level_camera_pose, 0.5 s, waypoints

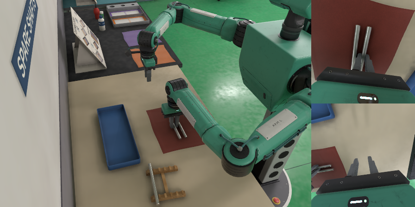R -37 738 1079, 0 100 0, -27 0 96, 30. L 85 834 836, 0 100 -1, -96 -1 -28, 11. Base. Camera 847, 0 65 76, 100 0 0
R491685520500600500473500596030 L521708459500600499404499472011 B500500500

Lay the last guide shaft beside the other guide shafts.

R491684520500600500472500596030 L521703459499600499404499472026
